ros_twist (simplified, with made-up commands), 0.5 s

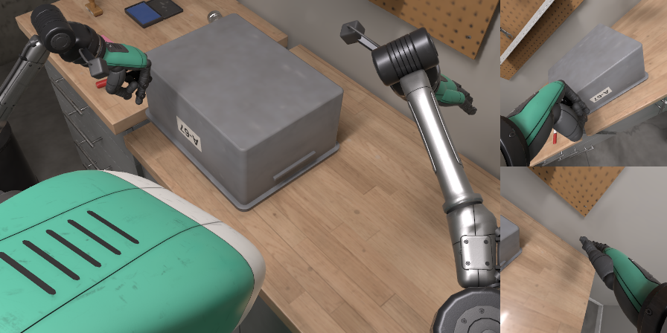R 591 36 1168, 0 0 -100, 100 0 0, 31, tips 62 100 76, 26 140 101, 4 152 104, -17 142 101, -38 118 91. L 316 456 1090, 0 0 -100, -100 0 0, 0, tips 21 -44 80, 17 -48 125, 6 -44 74, -10 -40 66, -22 -39 60. Camera 22 -251 1749, 41 50 -76, 77 -63 0

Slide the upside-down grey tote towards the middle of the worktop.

right_twist: {linear: {x: 0.000, y: 0.000, z: 0.000}, angular: {x: 0.00, y: 0.00, z: 0.00}}
right_gripper: {position: 0.000}
right_thumb: {thumb_x: -0.070, thumb_y: -0.105, thumb_z: 0.013}
right_index: {index_x: -0.017, index_y: -0.176, index_z: 0.048}
right_middle: {middle_x: 0.003, middle_y: -0.214, middle_z: -0.058}
right_ring: {ring_x: 0.015, ring_y: -0.205, ring_z: -0.059}
right_little: {little_x: 0.033, little_y: -0.162, little_z: -0.045}
left_twist: {linear: {x: 0.000, y: 0.000, z: 0.000}, angular: {x: 0.00, y: 0.00, z: 0.00}}
left_gripper: {position: 0.000}
left_thumb: {thumb_x: 0.000, thumb_y: 0.000, thumb_z: 0.000}
left_index: {index_x: 0.000, index_y: 0.000, index_z: 0.000}
left_middle: {middle_x: 0.000, middle_y: 0.000, middle_z: 0.000}
left_ring: {ring_x: 0.000, ring_y: 0.000, ring_z: 0.000}
left_little: {little_x: 0.000, little_y: 0.000, little_z: 0.000}
